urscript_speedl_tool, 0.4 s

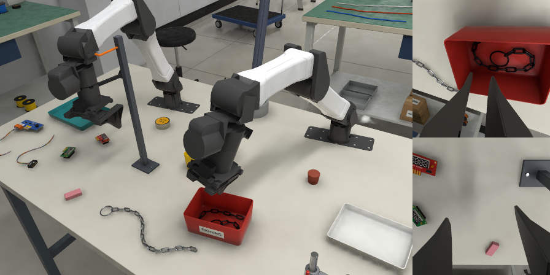R -325 547 888, -2 100 -2, 91 1 -42, 75. L -15 573 616, -33 94 -2, 74 24 -63, 21. Camera 674, -4 57 82, 100 7 0

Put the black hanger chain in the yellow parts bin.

speedl(in_tool([0.000, 0.000, 0.000, 0.00, 0.00, 0.00]), a=5) # right
rq_move(0) # right
speedl(in_tool([-0.028, -0.039, 0.027, 0.07, -0.04, 0.07]), a=5) # left
rq_move(183) # left
